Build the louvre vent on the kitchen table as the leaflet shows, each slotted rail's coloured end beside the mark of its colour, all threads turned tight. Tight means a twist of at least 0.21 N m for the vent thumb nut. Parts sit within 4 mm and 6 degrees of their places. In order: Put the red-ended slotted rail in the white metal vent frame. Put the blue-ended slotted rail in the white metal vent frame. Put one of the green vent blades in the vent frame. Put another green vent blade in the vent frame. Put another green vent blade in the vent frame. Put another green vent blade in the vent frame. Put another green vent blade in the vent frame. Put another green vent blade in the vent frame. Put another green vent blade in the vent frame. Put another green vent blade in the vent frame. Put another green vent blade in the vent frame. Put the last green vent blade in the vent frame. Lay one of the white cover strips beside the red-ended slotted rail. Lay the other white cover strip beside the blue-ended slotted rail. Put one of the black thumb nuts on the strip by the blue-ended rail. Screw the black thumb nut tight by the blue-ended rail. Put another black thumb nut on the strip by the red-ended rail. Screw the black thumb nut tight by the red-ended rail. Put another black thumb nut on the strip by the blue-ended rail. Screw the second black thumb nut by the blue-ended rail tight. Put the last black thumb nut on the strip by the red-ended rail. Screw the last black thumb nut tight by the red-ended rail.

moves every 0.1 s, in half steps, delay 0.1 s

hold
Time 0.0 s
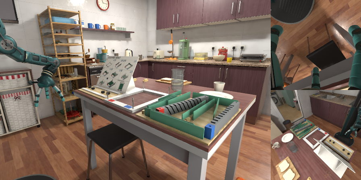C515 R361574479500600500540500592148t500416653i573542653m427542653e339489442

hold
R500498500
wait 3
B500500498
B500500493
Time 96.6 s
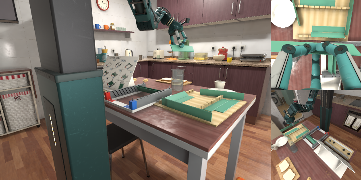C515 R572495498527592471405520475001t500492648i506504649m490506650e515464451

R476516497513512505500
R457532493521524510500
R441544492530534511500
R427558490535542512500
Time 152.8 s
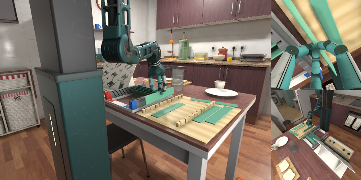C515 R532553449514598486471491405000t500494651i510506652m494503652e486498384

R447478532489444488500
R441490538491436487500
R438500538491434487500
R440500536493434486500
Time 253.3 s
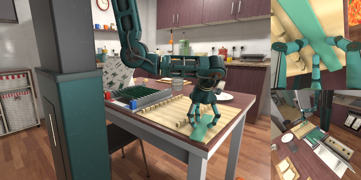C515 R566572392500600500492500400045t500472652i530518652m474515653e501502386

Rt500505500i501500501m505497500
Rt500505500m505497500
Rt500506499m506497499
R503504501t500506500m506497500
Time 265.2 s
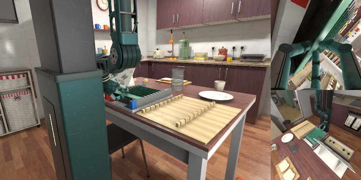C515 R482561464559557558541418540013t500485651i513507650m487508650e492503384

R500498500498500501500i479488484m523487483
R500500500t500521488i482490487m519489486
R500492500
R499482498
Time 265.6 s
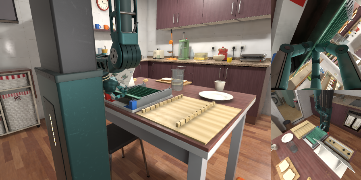C515 R482559464559557557541418540001t500487650i506503646m494503647e492503384

R499470498
R497464499496500505500
R494470495487500514500
R489482491479500522500
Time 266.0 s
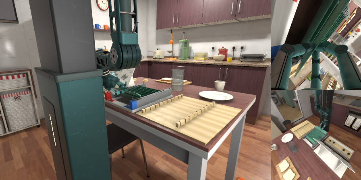C515 R482554463557560556543420542000t500488650i506503647m494503647e493503383

R485490489473502528500
R483494490472502529500
R487498492475502524500
R491500494483500517500
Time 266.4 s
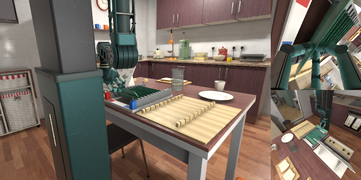C515 R478552461544579543557439555000t500488650i506503647m494503647e490503385

R495500496491500508500
hold
hold
hold
R504502502498500501500
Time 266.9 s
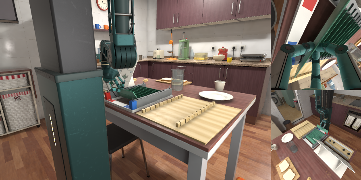C515 R477552460539584538560445558000t500488650i506503647m494503647e489503387

R505506504496500505500
R507508507495500506500
R507510507496500505500
R507514507498500504500
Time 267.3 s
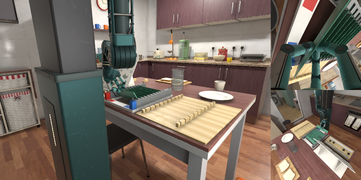C515 R478553461537585536561448559000t500488650i506503647m494503647e489503388

R506516505
R507516507
R510518508
R511524509
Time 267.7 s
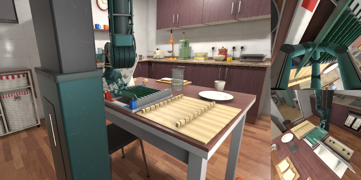C515 R480557462536586535562450560000t500488650i506503647m494503647e489503389

R512528511
R512526511
R510522510
R506512505
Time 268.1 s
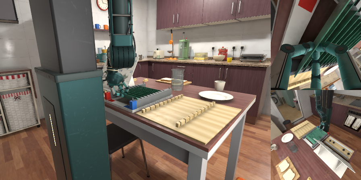C515 R482562464536586535562450560000t500488650i506503647m494503647e488503390

R502504503
hold
R500500500
Rt500514492i487492491m514492490
Rt500505497i495497497m505497497
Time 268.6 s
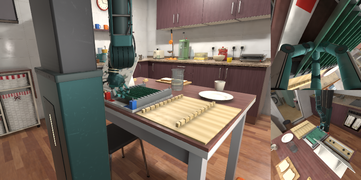C515 R483563465536586535562450560000t500488650i506503647m494503647e488503391

Rt500499500i501500500m499500500
Rt500499500
Rt500499500i502501500m499501500
Rt500498500i502501500m498501500
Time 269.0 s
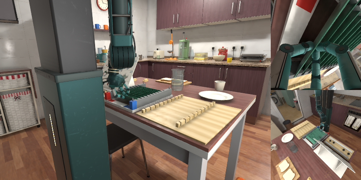C515 R483564465536586535562450560004t500486651i507504647m493504648e488503391

Rt500497500i502501500m498501500
Rm498501500
Rt500498500i504502501m496502501
Rt500497501i506504503m493504503
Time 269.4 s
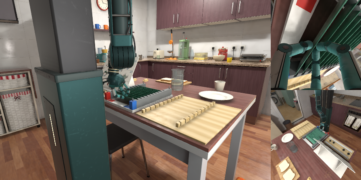C515 R483563465536586535562450560009t500483651i509505647m491505648e488503391

Rt500496501i508504504m492504504
Ri507504503m493504503
Ri505503502
Rt500499501m497502501
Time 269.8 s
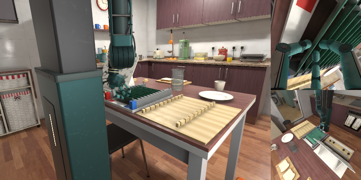C515 R483563465536586535562450560022t500479652i516509651m484509651e488503391

Ri502501501
R499498498
R495488496i500500501
R489476491
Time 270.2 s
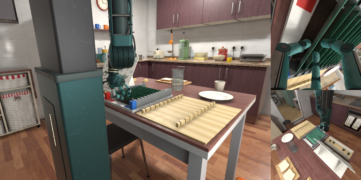C515 R483563465536586535562450560027t500478653i519511652m481511652e488503391

R486454487
R486440487t500497500i502501500m498501500
R492444491t500491500i507504500m493504501
R497460495t500490500i508505500m492505500
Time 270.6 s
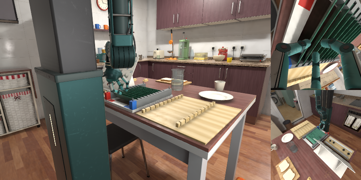C515 R480553462536586536562450560029t500477653i520511653m480512652e489503390

R500480500t500493500
hold
hold
hold
R500498500
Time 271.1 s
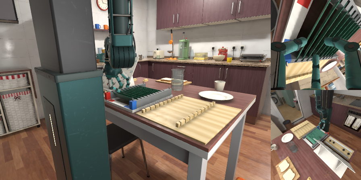C515 R480550462536586535562450560046t500468653i527516653m473516652e488503390

R500488500e500490500
R500472500e500472500
R500460500e500458500
R500456500e500454500
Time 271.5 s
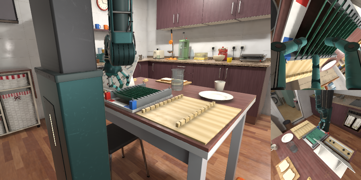C515 R480546462536586535562450560047t500468653i527516653m473516652e488501390

R500464500e500460500
R500478500e500476500
hold
hold
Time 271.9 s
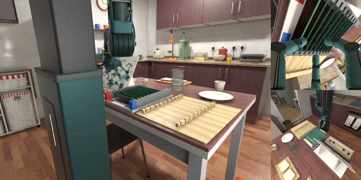C515 R480540462536586535562450560047t500468653i527516653m473516652e488493390

hold
B499500498
B497500494
B495500487
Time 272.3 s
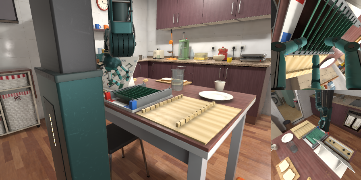C515 R480540462536586535562450560047t500468653i527516653m473516652e488493390

B493500480
B490500473
R502500499 B487500467
B484501461
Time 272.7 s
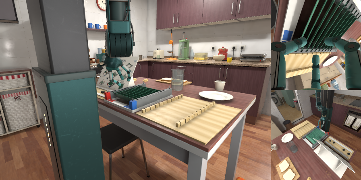C515 R483540460538586533566450556047t500468653i527516653m473516652e487493388

B482501456
B480501451
B479501446
B477501440
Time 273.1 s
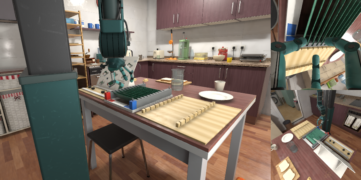C515 R488540453542586528572450547047t500468653i527516653m473516652e483493381

B474502436
B472502431
B471502427
B470502425
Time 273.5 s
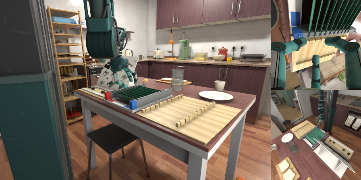C515 R494540443546586520580450533047t500468653i527516653m473516652e476493373

R500500500 B468502420
B466503417
B466503414
B465503413
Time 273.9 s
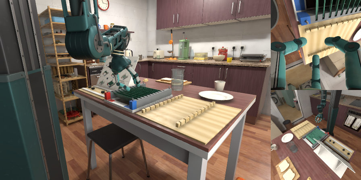C515 R498540429550586509585450514047t500468653i527516653m473516652e465493366

B465503413
B464503410
B464503410
B463503409
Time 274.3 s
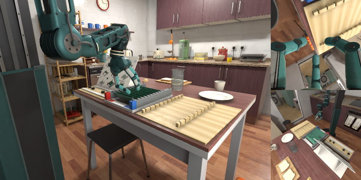C515 R498540413550586496586450492047t500468653i527516653m473516652e451493360

R500500500 B463503409
B463503409
B464503411
B465503412
